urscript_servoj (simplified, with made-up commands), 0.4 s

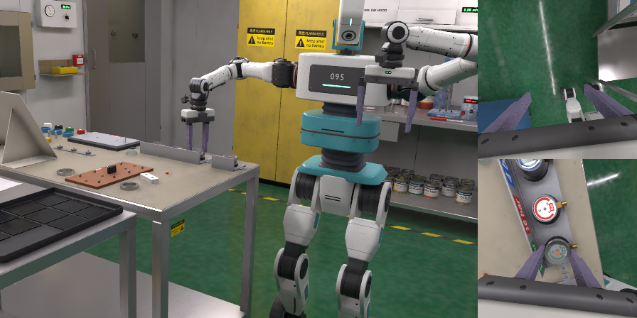R joints 90 123 -103 122 -97 79 114, 194 -536 43, 1 0 -100, -91 42 -1, 60. L joints 125 51 -101 113 -63 97 -119, 382 218 272, 0 0 -100, 0 -100 0, 128. Torso joints 359. Base. Camera 1797 489 512, -86 -45 -25, -47 88 5
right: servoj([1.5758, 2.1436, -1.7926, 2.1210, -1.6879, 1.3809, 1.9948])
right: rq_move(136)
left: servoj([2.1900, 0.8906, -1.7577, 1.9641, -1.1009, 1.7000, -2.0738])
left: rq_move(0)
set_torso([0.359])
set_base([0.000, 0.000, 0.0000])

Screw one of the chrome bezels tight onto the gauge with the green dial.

right: servoj([1.5741, 2.1460, -1.7918, 2.1194, -1.6871, 1.3797, 2.0430])
right: rq_move(157)
left: servoj([2.1900, 0.8910, -1.7579, 1.9649, -1.1011, 1.7000, -2.0729])
set_base([0.000, 0.000, -0.0002])
